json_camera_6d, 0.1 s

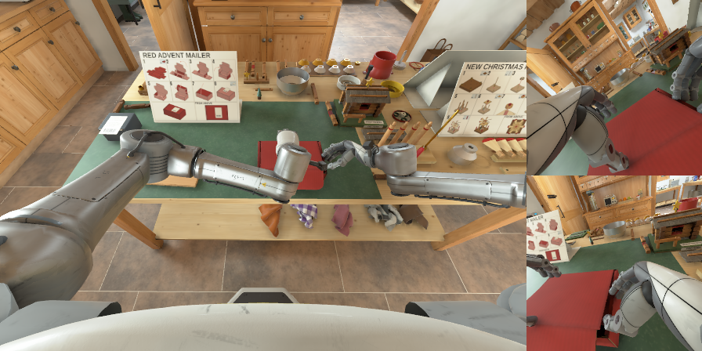R 232 -54 746, -71 39 58, 15 -72 68, 39, tips 14 24 133, 25 80 135, 6 80 135, -11 82 132. L 87 -80 721, 0 28 96, 0 96 -28, 79, tips 11 -1 133, 25 -96 135, 6 -97 135, -11 -97 131. Base. Head 0 54. Camera 1428, 0 -58 -81
{"right": {"position": [0.232, -0.054, 0.746], "rotation": [-0.684, -0.568, -0.458, 0.148, -0.723, 0.675], "gripper": 0.039, "thumb": [0.014, 0.024, 0.133], "index": [0.025, 0.080, 0.135], "middle": [0.006, 0.080, 0.135], "ring": [-0.011, 0.082, 0.132]}, "left": {"position": [0.087, -0.080, 0.721], "rotation": [1.000, 0.003, -0.001, -0.003, 0.960, -0.279], "gripper": 0.079, "thumb": [0.011, -0.001, 0.133], "index": [0.025, -0.096, 0.135], "middle": [0.006, -0.097, 0.135], "ring": [-0.011, -0.097, 0.131]}, "base": [0.000, 0.000, 0.000], "head": [0.000, 0.949]}

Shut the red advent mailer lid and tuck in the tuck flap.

{"right": {"position": [0.233, -0.046, 0.756], "rotation": [-0.695, -0.551, -0.462, 0.141, -0.734, 0.664], "gripper": 0.044, "thumb": [0.013, 0.021, 0.134], "index": [0.025, 0.081, 0.135], "middle": [0.006, 0.081, 0.135], "ring": [-0.011, 0.083, 0.132]}, "left": {"position": [0.088, -0.095, 0.712], "rotation": [1.000, 0.004, 0.000, -0.003, 0.951, -0.310], "gripper": 0.080, "thumb": [0.011, -0.005, 0.135], "index": [0.025, -0.105, 0.135], "middle": [0.006, -0.104, 0.135], "ring": [-0.011, -0.105, 0.131]}, "base": [0.000, 0.000, 0.000], "head": [0.000, 0.949]}
